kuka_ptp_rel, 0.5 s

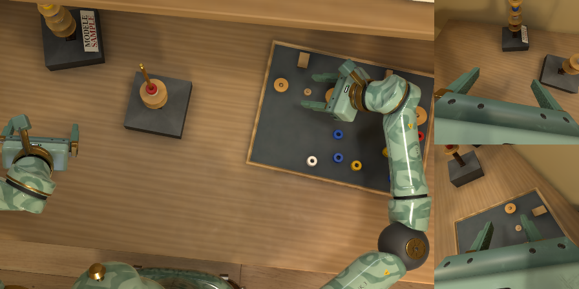R joints 100 54 -74 67 -84 88 -89, 674 -308 100, 23 67 -71, 95 -31 1, 59. L joints 149 54 -103 138 117 -117 118, 503 248 218, 64 24 -73, 8 -97 -24, 110. Torso joints 147. Base. Camera 323 -120 1154, 19 2 -98, 10 -100 0

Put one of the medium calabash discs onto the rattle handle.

R: PTP_REL {A1 -2.91, A2 -3.81, A3 -1.39, A4 -19.65, A5 1.38, A6 6.27, A7 -18.74}
